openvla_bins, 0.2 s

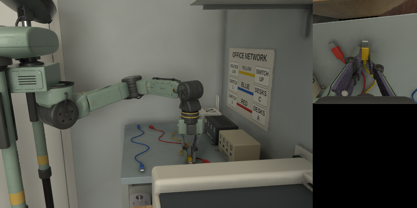R 123 192 939, 2 97 24, -100 2 1, 14. Base. Camera 441, -2 -97 -23

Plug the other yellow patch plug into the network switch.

130 108 135 128 107 124 0 128 128 128
